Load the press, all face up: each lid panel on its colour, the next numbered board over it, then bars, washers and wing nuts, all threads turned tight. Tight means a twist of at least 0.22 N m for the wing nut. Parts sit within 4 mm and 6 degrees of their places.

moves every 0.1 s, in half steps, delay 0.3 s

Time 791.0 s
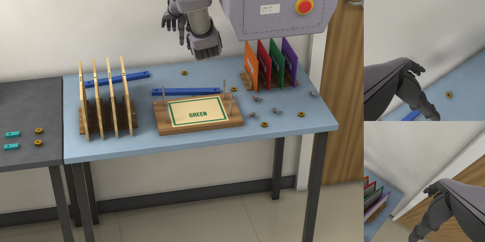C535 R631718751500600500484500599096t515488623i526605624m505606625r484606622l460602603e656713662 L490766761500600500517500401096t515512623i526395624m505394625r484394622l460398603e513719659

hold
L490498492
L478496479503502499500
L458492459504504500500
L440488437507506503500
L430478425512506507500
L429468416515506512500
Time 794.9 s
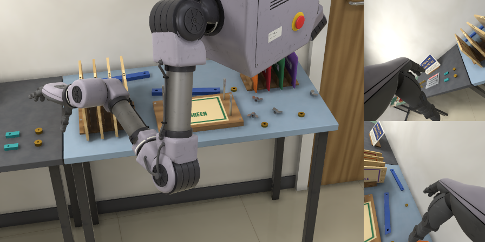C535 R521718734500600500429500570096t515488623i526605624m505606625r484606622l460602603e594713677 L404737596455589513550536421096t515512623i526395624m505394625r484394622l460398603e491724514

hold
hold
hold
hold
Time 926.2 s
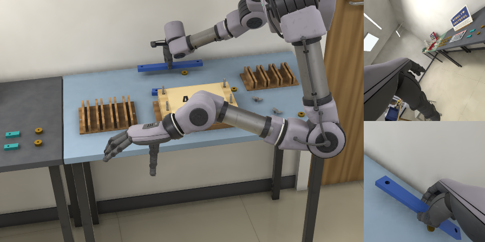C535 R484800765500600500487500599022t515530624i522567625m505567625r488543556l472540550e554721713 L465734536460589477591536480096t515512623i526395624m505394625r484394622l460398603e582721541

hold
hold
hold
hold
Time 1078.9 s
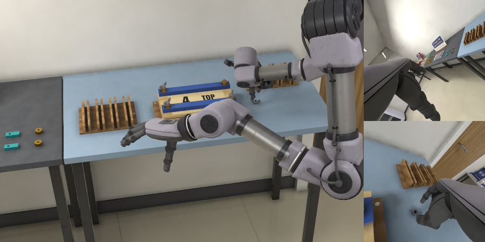C535 R561799709500600500564500576017t515524625i522569626m505544574r489540566l473538559e611728647 L474734544454589493578536448096t515512623i526395624m505394625r484394622l460398603e586721505

hold
hold
R498500499
hold
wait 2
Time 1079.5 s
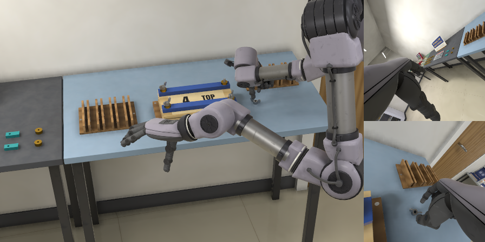C535 R561799709500600500564500577017t515524625i522569626m505544574r489540566l473538559e611728647 L474734544454589493578536448096t515512623i526395624m505394625r484394622l460398603e586721505

R500508500
R500518500
R500526500
R499530502
R500528500
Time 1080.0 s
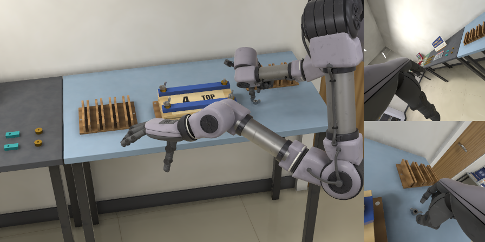C535 R561799709500600500564500577017t515524625i522569626m505544574r489540566l473538559e611728647 L474734544454589493578536448096t515512623i526395624m505394625r484394622l460398603e586721505

R500522500t500503500i500497500
R500512500t500506500i499494500
R500504500t500506500i499494500
R500502500t500505500i499494500
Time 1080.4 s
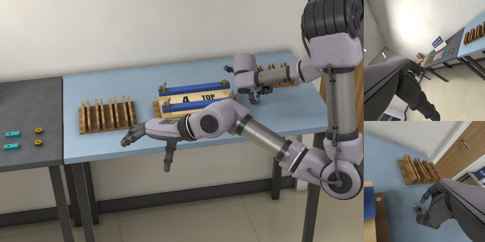C535 R561806709500600500564500577017t515524625i522569626m505544574r489540566l473538559e608727648 L474734544454589493578536448096t515512623i526395624m505394625r484394622l460398603e586721505

Rt500505500i499493500
Rt500505500i499493500
Rt500503500
Rt501504498i500494497r500500499
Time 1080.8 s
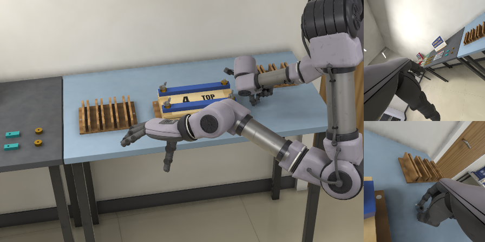C535 R561808709500600500564500577009t515530625i522563626m505544574r489540566l473538559e608727648 L474734544454589493578536448096t515512623i526395624m505394625r484394622l460398603e586721505

Rt501508497i499491496m500500497r500500497l500500497
R500496500
R500488500t502508498i500494498m500500497r500500497
R500478500t502506499m500500497r500500497l500500498
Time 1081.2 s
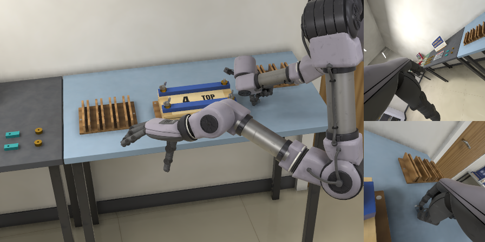C535 R561808709500600500564500577005t514531625i521559627m505544574r489540566l473538559e608727648 L474734544454589493578536448096t515512623i526395624m505394625r484394622l460398603e586721505

R500472500i500495499m500500497l500501498
R502472501r500501498
R502478501
R500486500
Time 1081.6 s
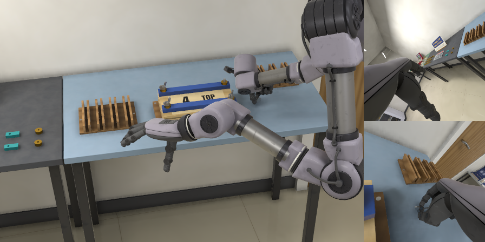C535 R561805709500600500564500577004t514532624i521558626m505544570r489540562l473538556e609727648 L474734544454589493578536448096t515512623i526395624m505394625r484394622l460398603e586721505

hold
hold
hold
R499500502493490500500
